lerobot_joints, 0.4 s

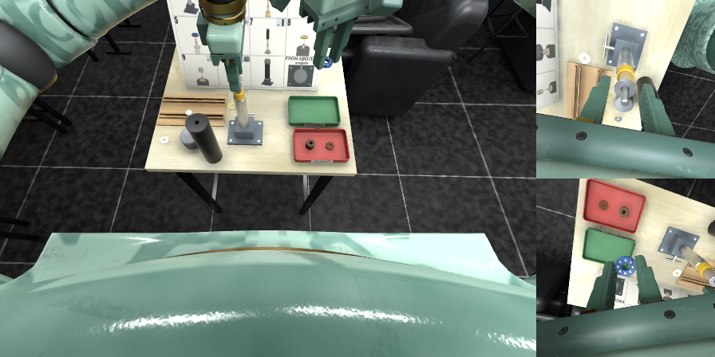R joints 95 27 -75 101 139 -133 94, 470 -103 1045, -1 -1 -100, -47 88 0, 24. L joints 85 20 -72 95 127 -132 28, 485 65 987, 0 0 -100, -100 2 0, 37. Torso joints 310. Base. Head 0 69. Camera 133 0 1319, 36 0 -93, 0 -100 0
{"right_j1.pos": 95.3, "right_j2.pos": 27.4, "right_j3.pos": -74.5, "right_j4.pos": 100.8, "right_j5.pos": 139.0, "right_j6.pos": -132.6, "right_j7.pos": 93.5, "right_grip.pos": 21, "left_j1.pos": 85.5, "left_j2.pos": 19.9, "left_j3.pos": -72.1, "left_j4.pos": 95.0, "left_j5.pos": 126.6, "left_j6.pos": -131.6, "left_j7.pos": 28.5, "left_grip.pos": 33, "t1.pos": 310.0, "forward.pos": 0.0, "left.pos": 0.0, "turn_left.pos": 0.0, "pan.pos": 0.0, "tilt.pos": 68.7}

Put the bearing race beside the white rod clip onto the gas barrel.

{"right_j1.pos": 95.1, "right_j2.pos": 27.3, "right_j3.pos": -74.5, "right_j4.pos": 100.8, "right_j5.pos": 138.8, "right_j6.pos": -132.5, "right_j7.pos": 93.4, "right_grip.pos": 17, "left_j1.pos": 88.4, "left_j2.pos": 20.0, "left_j3.pos": -72.5, "left_j4.pos": 94.6, "left_j5.pos": 130.0, "left_j6.pos": -132.4, "left_j7.pos": 29.5, "left_grip.pos": 33, "t1.pos": 310.9, "forward.pos": -0.2, "left.pos": 0.2, "turn_left.pos": 0.0, "pan.pos": 0.1, "tilt.pos": 68.6}
